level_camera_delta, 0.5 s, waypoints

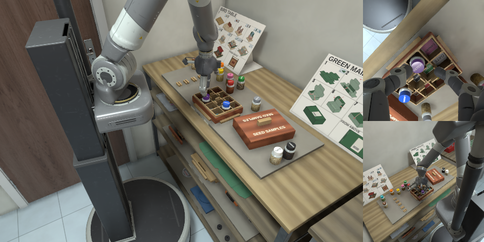R 93 661 995, 4 100 8, 28 -9 96, 42, tips 0 -34 176, 30 123 158, 0 32 178, -30 120 161. Base. Camera 1633, -2 65 76, 100 3 0

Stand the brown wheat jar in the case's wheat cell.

R480489700501500500499t500500500i500501499m500499500r500505495 B500500500
